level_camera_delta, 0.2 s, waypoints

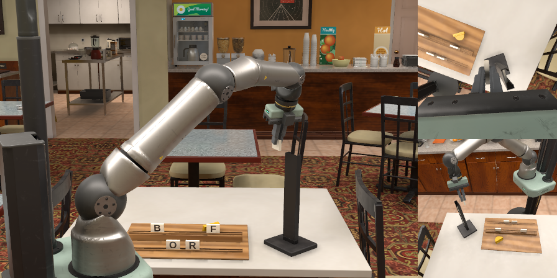R 213 372 1648, -13 94 31, 92 0 38, 8. Base. Camera 729, 0 22 98, 100 1 0

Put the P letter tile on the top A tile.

R547497494500472500492 B500500500
